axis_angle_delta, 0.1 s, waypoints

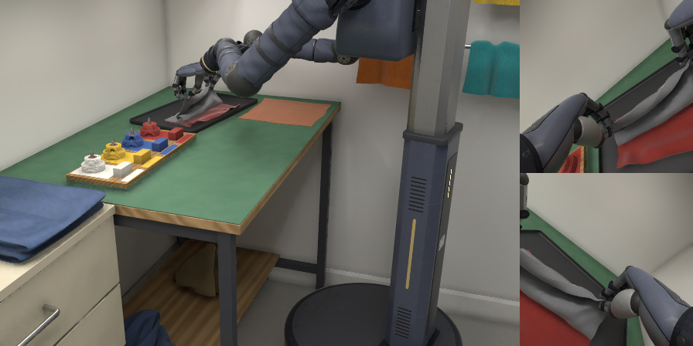R 725 -187 84, 30 8 -95, 92 23 31, 0, tips 14 37 126, 21 50 126, 4 50 126, -13 47 122, -28 49 109. L 666 13 92, 26 3 -96, -96 -11 -26, 0, tips 15 -43 122, 21 -56 125, 4 -55 124, -13 -53 122, -28 -54 109. Base. Camera -512 1481 596, 49 -79 -38, -85 -53 0

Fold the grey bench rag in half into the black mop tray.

right position: 0.1 -0.4 0.2; rotation: 0.06 -0.80 -0.59 2.5; thumb: 0.3 2.1 -0.7; index: -0.1 -1.1 -0.5; middle: 0.1 -0.7 -0.3; ring: 0.0 0.1 0.0; little: 0.0 0.1 0.0
left position: 0.4 0.2 -0.1; rotation: 0.31 -0.77 0.56 0.9; thumb: 0.1 -0.7 -0.3; index: -0.1 0.6 -0.2; middle: 0.0 0.1 -0.1; ring: 0.0 -0.1 0.0; little: 0.1 0.0 0.0
base: 0.0 0.0 0.0
